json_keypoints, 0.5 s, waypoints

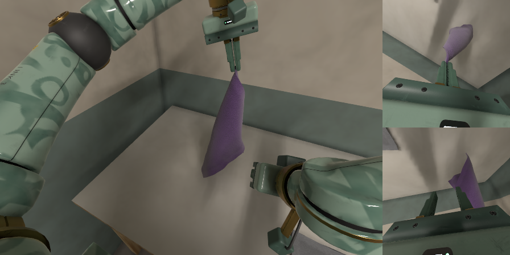R 395 -26 1095, 60 20 -78, -22 97 8, 46. L 559 120 1273, 19 -25 -95, -22 93 -28, 2. Base. Head 26 40. Camera 131 38 1419, 69 34 -64, 44 -90 0
{"right": {"points": [323.4, -50.2, 1187.8, 402.4, -58.2, 1092.0, 388.0, 5.4, 1097.2]}, "left": {"points": [536.8, 149.8, 1387.3, 556.7, 130.8, 1270.0, 561.6, 109.8, 1276.4]}, "base": [0.0, 0.0, 0.000], "head": [0.453, 0.698]}

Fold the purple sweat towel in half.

{"right": {"points": [313.0, -39.6, 1190.9, 398.9, -44.2, 1101.0, 377.1, 17.6, 1100.9]}, "left": {"points": [533.1, 123.5, 1400.5, 551.5, 100.6, 1283.7, 558.3, 82.4, 1290.1]}, "head": [0.451, 0.698]}
